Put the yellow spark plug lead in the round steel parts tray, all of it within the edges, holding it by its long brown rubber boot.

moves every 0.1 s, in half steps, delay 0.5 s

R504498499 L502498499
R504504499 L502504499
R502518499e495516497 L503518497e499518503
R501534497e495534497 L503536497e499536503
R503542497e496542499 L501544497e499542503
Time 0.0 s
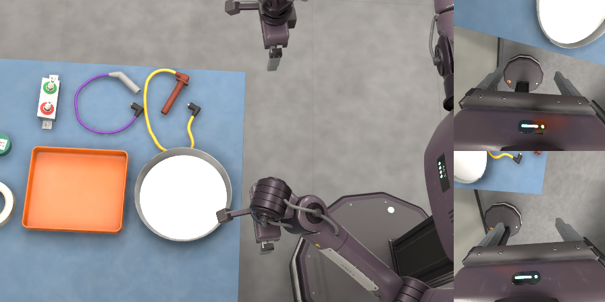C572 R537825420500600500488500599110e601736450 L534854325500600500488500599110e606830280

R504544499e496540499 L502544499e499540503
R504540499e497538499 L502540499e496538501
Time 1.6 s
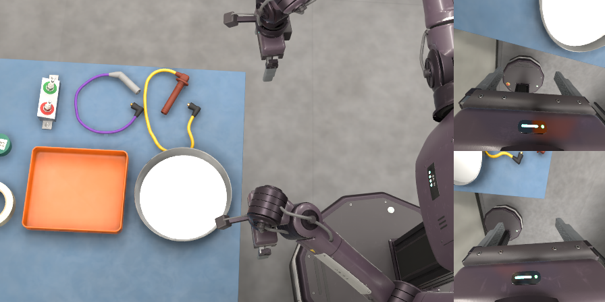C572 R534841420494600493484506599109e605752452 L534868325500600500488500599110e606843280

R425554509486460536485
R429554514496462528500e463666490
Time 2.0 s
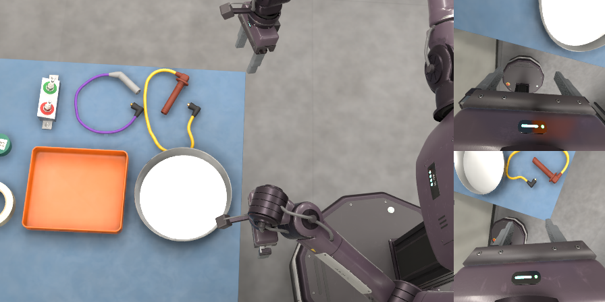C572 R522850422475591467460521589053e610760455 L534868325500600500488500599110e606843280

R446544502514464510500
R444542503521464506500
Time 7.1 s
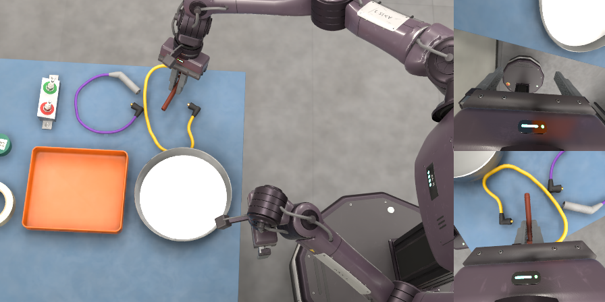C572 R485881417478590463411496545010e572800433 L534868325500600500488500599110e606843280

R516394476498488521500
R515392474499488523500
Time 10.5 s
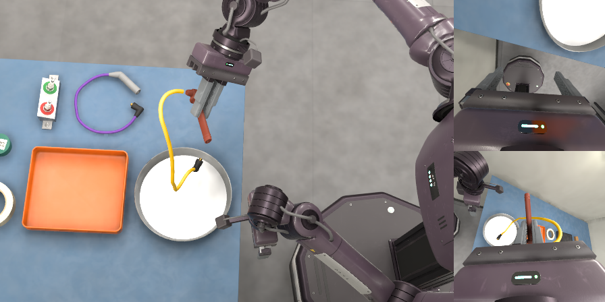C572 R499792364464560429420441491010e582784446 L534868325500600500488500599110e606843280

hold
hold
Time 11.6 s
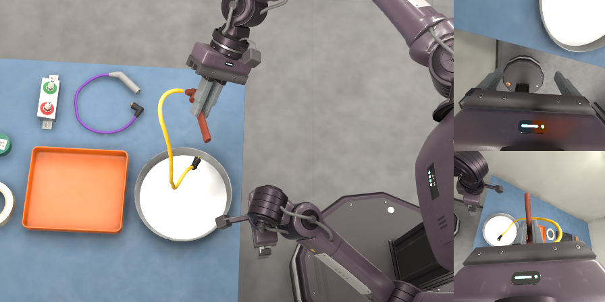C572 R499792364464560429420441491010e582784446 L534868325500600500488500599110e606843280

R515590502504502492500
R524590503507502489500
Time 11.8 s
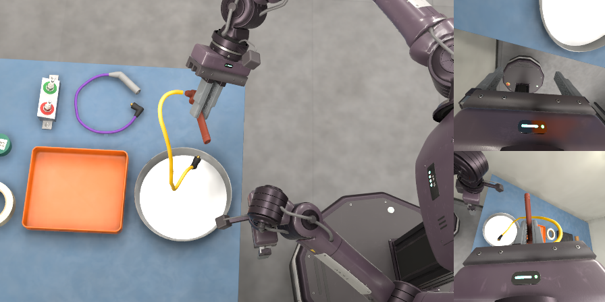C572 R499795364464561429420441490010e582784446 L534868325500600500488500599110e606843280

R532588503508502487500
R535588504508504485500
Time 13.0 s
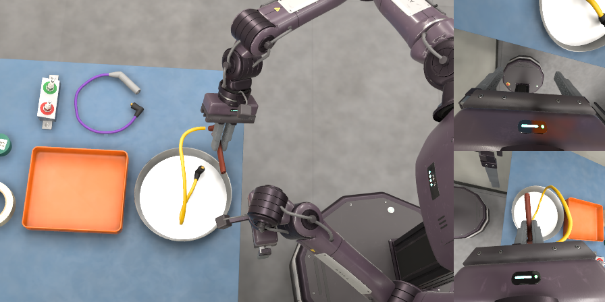C572 R511857368484581444405472488010e586797445 L534868325500600500488500599110e606843280

R486544462510502486500
R488536468509502489500
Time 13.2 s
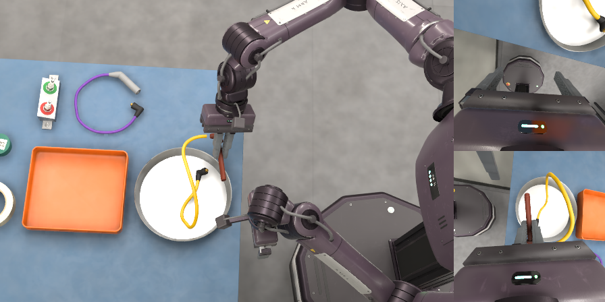C572 R511866365490585448402481488010e581802440 L534868325500600500488500599110e606843280

R490526474506502492500
R495512485503502497500
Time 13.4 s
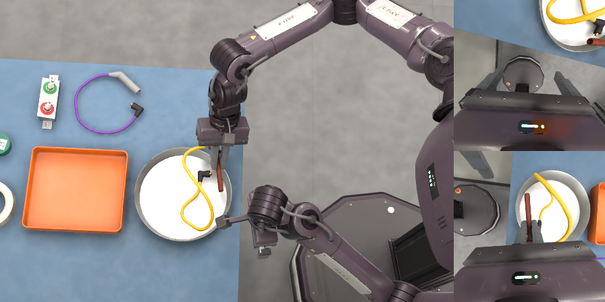C572 R511871362495587451401488489010e578804437 L534868325500600500488500599110e606843280

R501502496502500499500
R503498501
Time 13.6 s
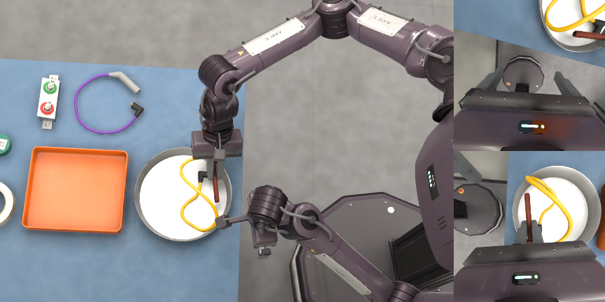C572 R509877358499589455401494490010e572807430 L534868325500600500488500599110e606843280

hold
R500496500500502500500
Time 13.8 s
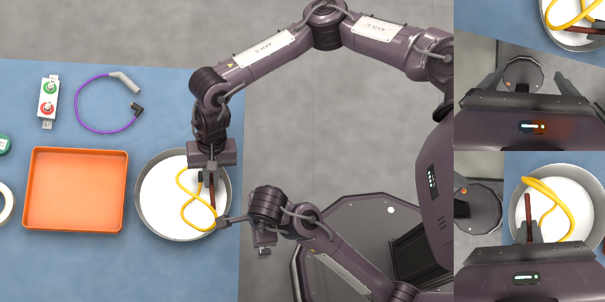C572 R507882354503590457400499490010e566808422 L534868325500600500488500599110e606843280

R497486509503512501500
R490476522506522500500
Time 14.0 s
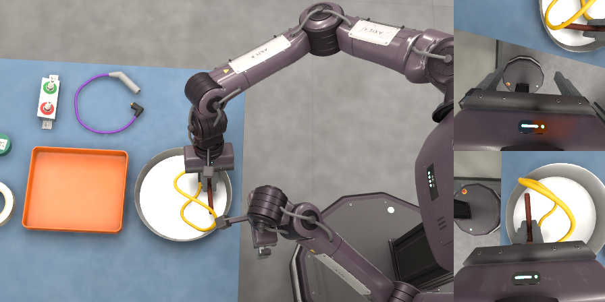C572 R506882353503591458400499490010e566808421 L534868325500600500488500599110e606843280

R488472529507526502500
R488470529508528504500e507484523
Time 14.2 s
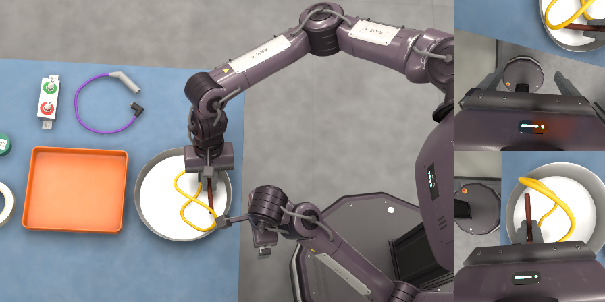C572 R506882353504591458400499490010e566808421 L534868325500600500488500599110e606843280

R489472526508530506500
R489478520509530508500
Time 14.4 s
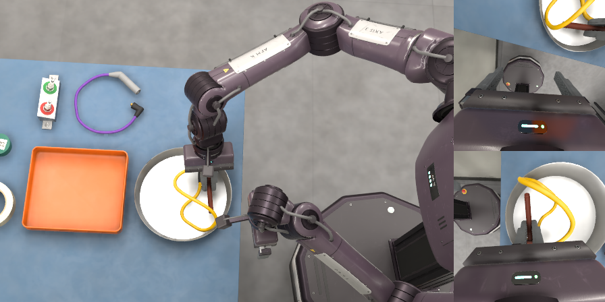C572 R506882354503591458400499492010e566808421 L534868325500600500488500599110e606843280

R500492506508526512500
R510502491507518517500
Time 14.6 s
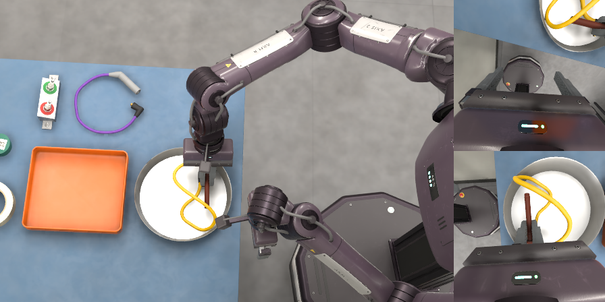C572 R504879357499592461400499502010e567808423 L534868325500600500488500599110e606843280

R516512476504506511500
R520520464496494501500
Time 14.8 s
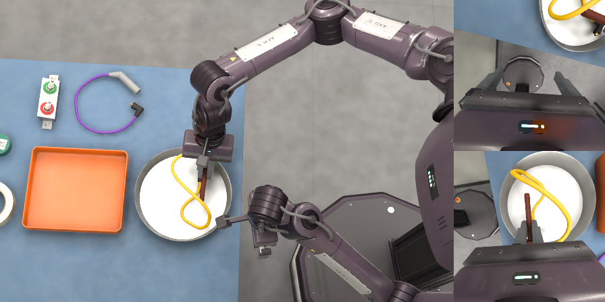C572 R503875361491593465401496516010e569805427 L534868325500600500488500599110e606843280

R520524456491486492500
R520524456488482487500
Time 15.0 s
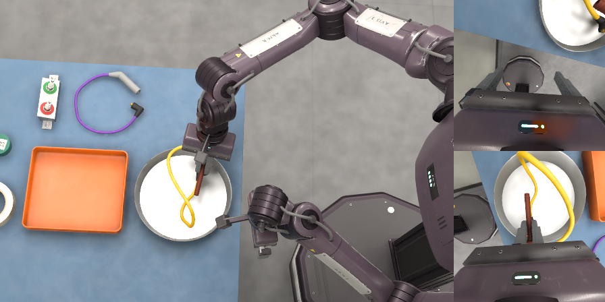C572 R502875362484594469404492526010e571805429 L534868325500600500488500599110e606843280

R518518463487480485500
R514514472488482487500
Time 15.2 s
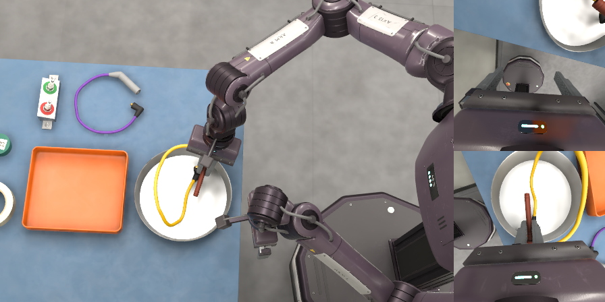C572 R504876360478593471405487529010e573807430 L534868325500600500488500599110e606843280

R509506482
hold
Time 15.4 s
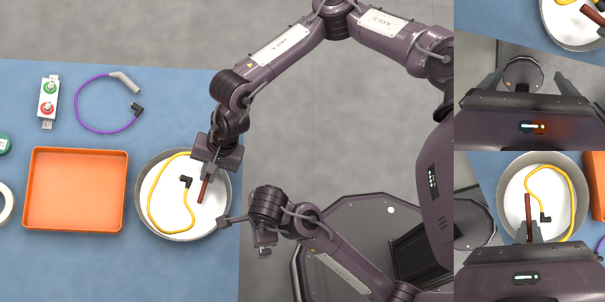C572 R505878357480593468404489526010e573808430 L534868325500600500488500599110e606843280

R502496499500500500500
hold
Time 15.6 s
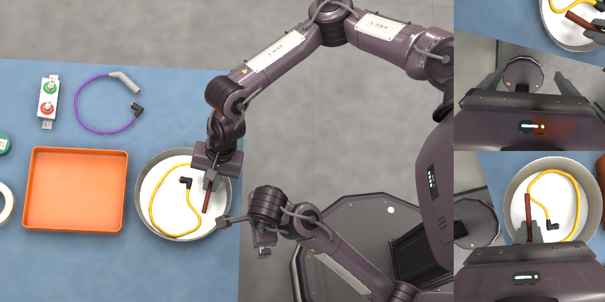C572 R507881352488592463402495519010e571809427 L534868325500600500488500599110e606843280

R501498497
hold
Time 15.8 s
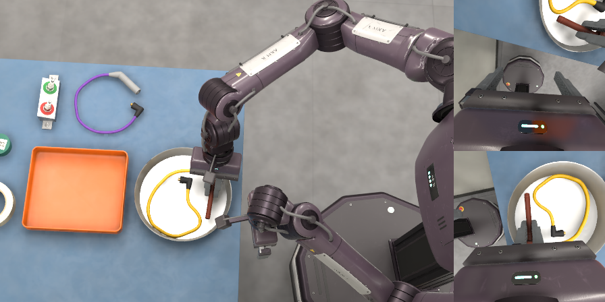C572 R508882349494591458401500513010e569810424 L534868325500600500488500599110e605843280

hold
R502500499
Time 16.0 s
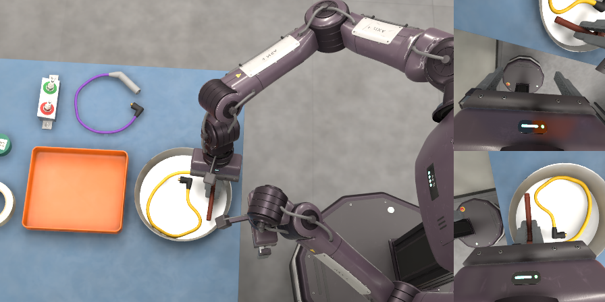C572 R508882349494591458401500513010e569810424 L534868325500600500488500599110e606843280

hold
R501500497
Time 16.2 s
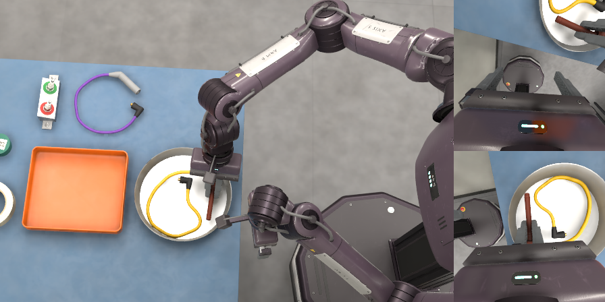C572 R508882349495591458401500513010e569810424 L534868325500600500488500599110e606843280

hold
hold
hold
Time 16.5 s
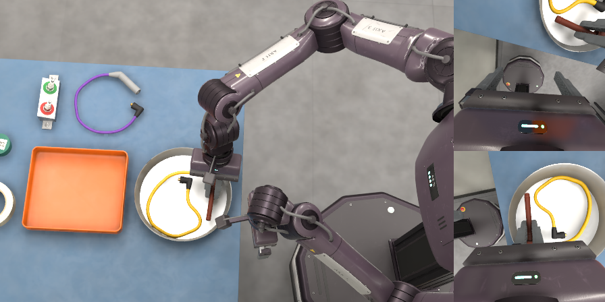C572 R508882349495591458401500513010e569810424 L534868325500600500488500599110e606843280

R502512499
R502524499
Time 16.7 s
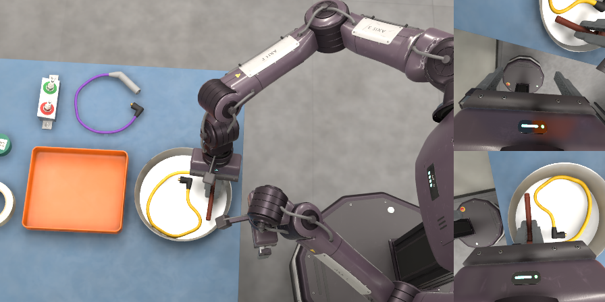C572 R508883349495591458401500513010e569810424 L534868325500600500488500599110e606843280

R504528499
R504524499
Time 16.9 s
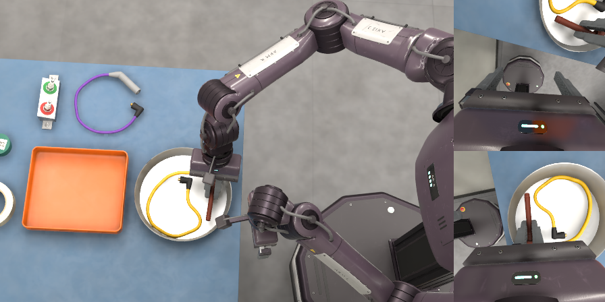C572 R508883349495591458401500513010e569811423 L534868325500600500488500599110e606843280

hold
R502502499
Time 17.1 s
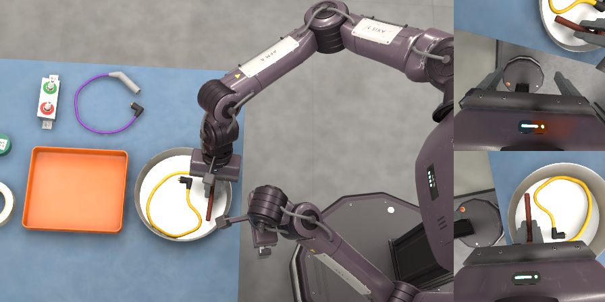C572 R508883349494591458401500513010e569811423 L534868325500600500488500599110e606843280

R502498499
hold
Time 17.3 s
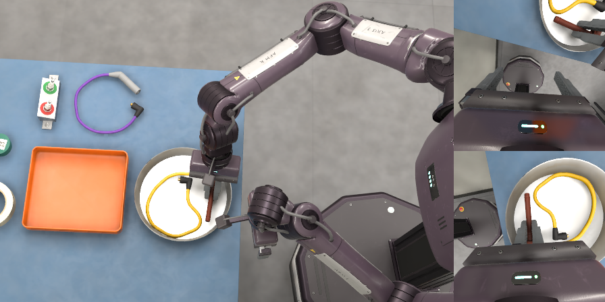C572 R508887349495591458401500513010e569812423 L534868325500600500488500599110e606843280

hold
hold
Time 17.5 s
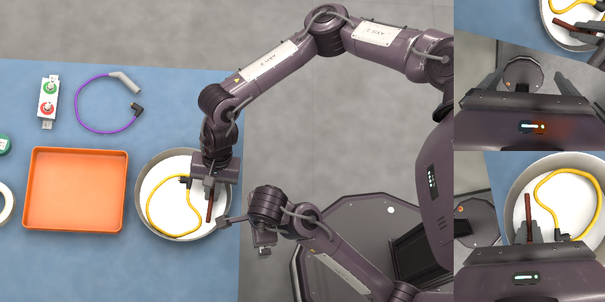C572 R508889349495591458401500513010e570813422 L534868325500600500488500599110e606843280

R501498497503500501522
hold
R504498499
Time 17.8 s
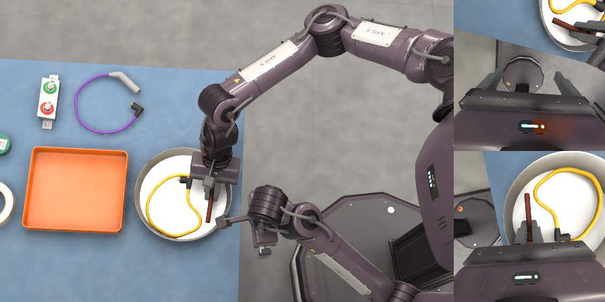C572 R508889349494591458401500513010e570813422 L534868325500600500488500599110e606843280

hold
hold
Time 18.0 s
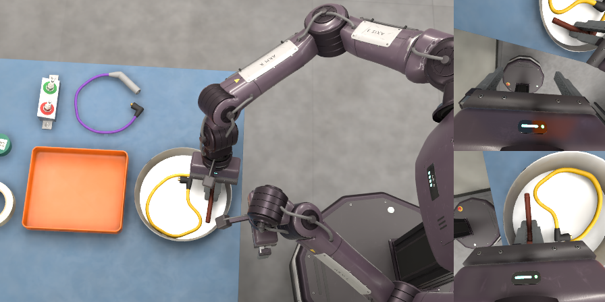C572 R508889349495591458401500513010e570813422 L534868325500600500488500599110e606843280

hold
hold
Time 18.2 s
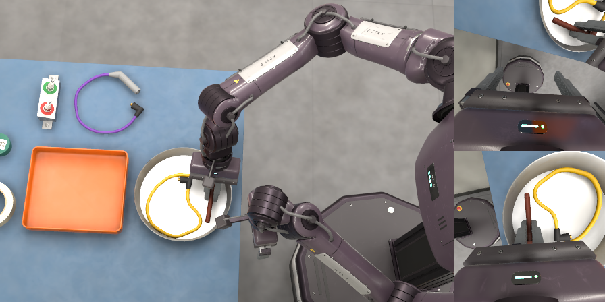C572 R508889349494591459401500514010e570812422 L534868325500600500488500599110e606843280

hold
R501486497
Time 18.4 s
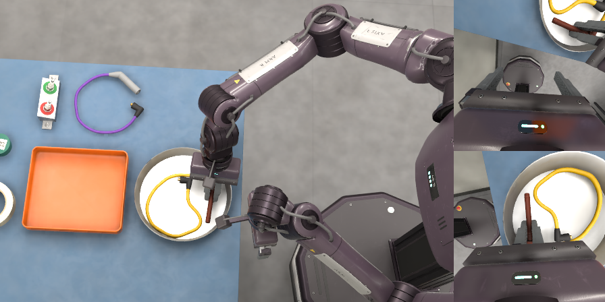C572 R508889349494591459401500514017e570812422 L534868325500600500488500599110e606843280

R501466497498500501500
R501442497497500503540
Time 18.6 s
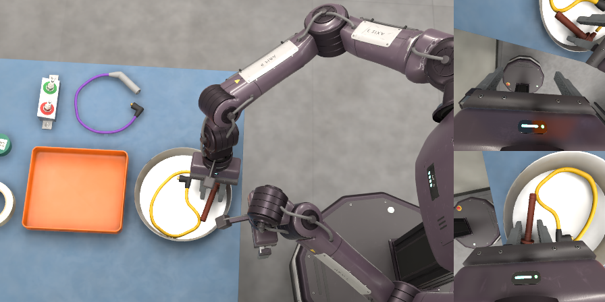C572 R508889349494591459401500513032e570812422 L534868325500600500488500599110e606843280

R504420499497500505540
R504406499496500508540
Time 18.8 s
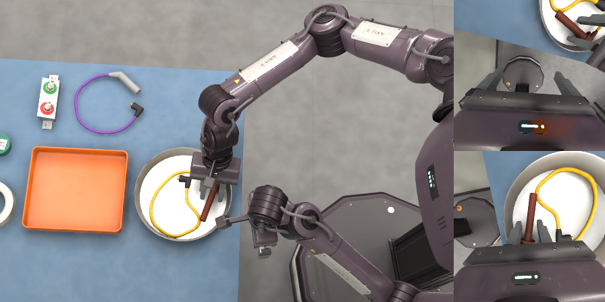C572 R508889349494591459401500513032e570812422 L534868325500600500488500599110e606843280

R503404497493500511540
R501418497493498511540
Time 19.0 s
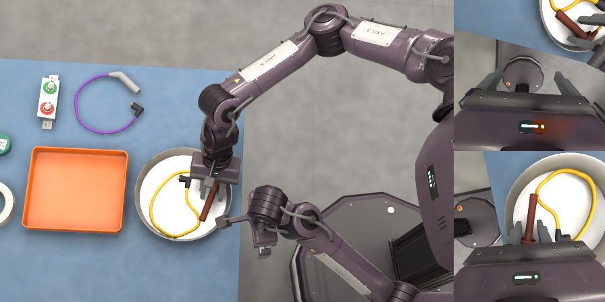C572 R508887349494591459401500513032e569812422 L534868325500600500488500599110e606843280

R501440497493498511537
R501462497
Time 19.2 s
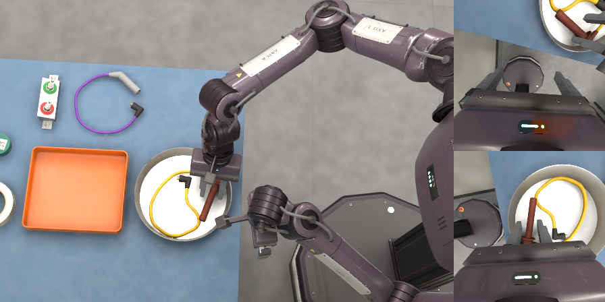C572 R508877349492590457401498514032e570809426 L534868325500600500488500599110e606843280

R503484497499500503500
hold
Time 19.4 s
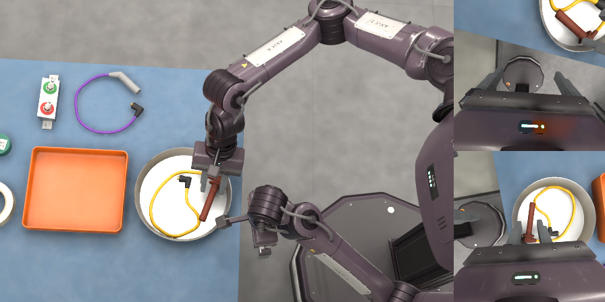C572 R508867349488589455401494514043e571806429 L534868325500600500488500599110e606843280

hold
hold
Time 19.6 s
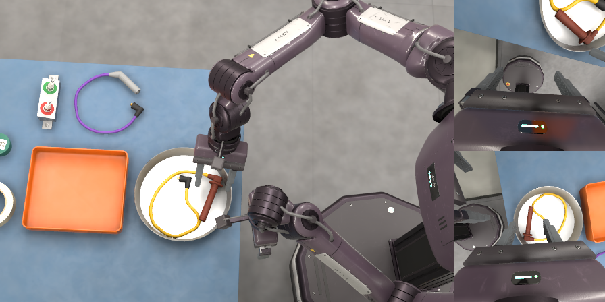C572 R508860349485587453401490513072e572805431 L534868325500600500488500599110e606843280

R502498499
hold
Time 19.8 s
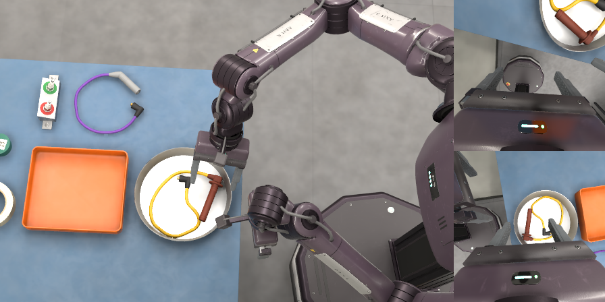C572 R508858349484586452401489513080e572804431 L534868325500600500488500599110e606843280

hold
hold
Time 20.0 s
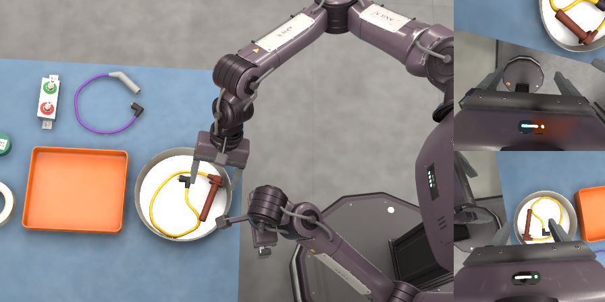C572 R508858349484586452401489513080e572804432 L534868325500600500488500599110e606843280

hold
hold
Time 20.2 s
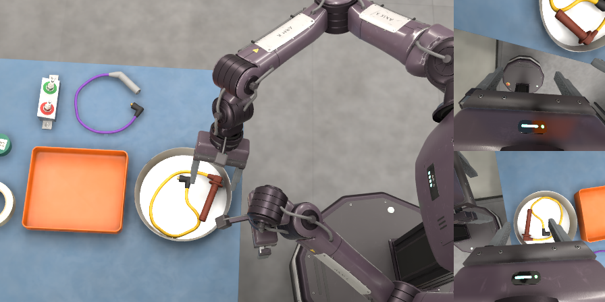C572 R508858349484586452401489513080e572804432 L534868325500600500488500599110e606843280

hold
hold
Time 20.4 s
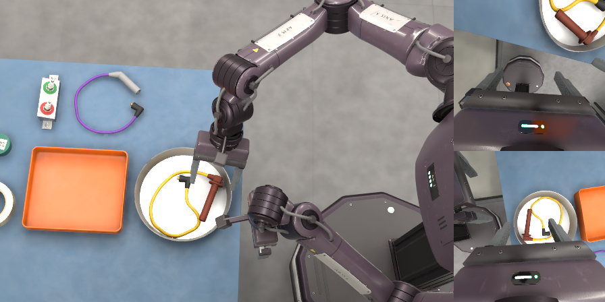C572 R508858349484586452401489513080e572804432 L534868325500600500488500599110e606843280

hold
hold
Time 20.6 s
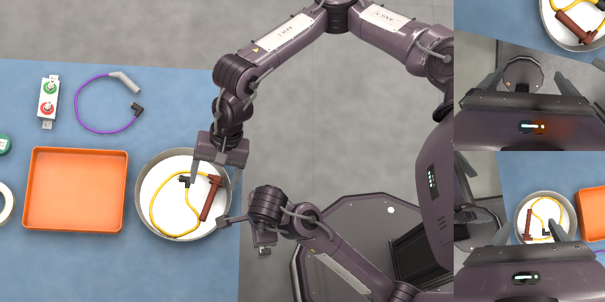C572 R508858349484586452401489513080e572804432 L534868325500600500488500599110e606843280

done
